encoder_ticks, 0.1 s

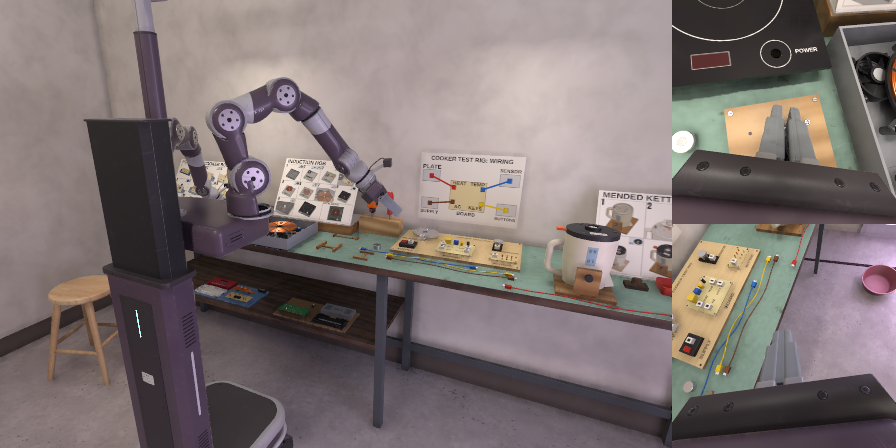R joints 39 -18 74 85 76 -18 122, 367 -519 250, 32 -64 -70, -89 -45 1, 0. L joints 26 51 39 63 -84 -28 -134, 591 338 59, 61 -21 -76, -33 -94 0, 8. Torso joints 713. Base. Camera -791 -884 575, 85 43 -29, 45 -90 -1
2491,1846,2891,3014,2911,1846,3434,0,2349,2624,2488,2763,1089,1733,520,8,713,0,0,2048

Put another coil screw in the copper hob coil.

2491,1846,2891,3014,2911,1847,3434,0,2333,2557,2462,2829,1047,1742,581,0,713,0,0,2048
